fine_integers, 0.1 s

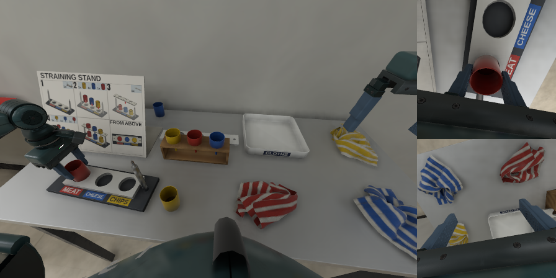R 375 -300 295, 0 0 -100, 0 100 0, 110. L 373 462 64, 0 0 -100, -100 10 0, 49. Base. Head 6 43. Camera 111 8 478, 73 7 -68, 10 -100 0
37504,-30035,29480,0,31410,8,11000,37346,46204,6377,-21110,23237,-71,4884,0,0,0,981,7502

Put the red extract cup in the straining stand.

37527,-30006,29477,0,31415,3,11000,37346,46204,6177,-21211,23145,-71,7384,1,22,0,978,7504
